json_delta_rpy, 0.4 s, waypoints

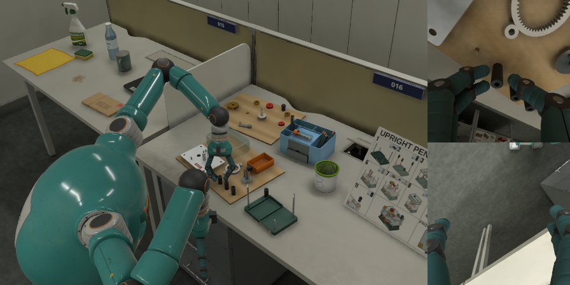R 343 -265 225, 0 0 -100, 0 100 0, 126, tips 0 -75 146, 12 74 147, -12 74 147. L 415 242 41, -6 -26 -96, 98 -21 0, 23, tips 0 20 145, 12 -20 146, -12 -19 146. Base. Camera 389 -1113 1196, 1 81 -59, 100 -6 -7

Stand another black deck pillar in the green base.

{"right": {"position": {"x": -0.1, "y": 0.0, "z": 0.0}}, "left": {"position": {"x": -0.7, "y": 0.1, "z": -0.7}, "rotation": {"roll": 0.0, "pitch": -0.1, "yaw": 0.0}, "grip": 0.11, "thumb": {"thumb_x": 0.0, "thumb_y": -5.0, "thumb_z": 0.0}, "index": {"index_x": 0.0, "index_y": 4.0, "index_z": 0.0}, "middle": {"middle_x": 0.0, "middle_y": 4.0, "middle_z": 0.0}}, "base": {"forward": 0.1, "left": -0.1, "turn_left": 0.0}}
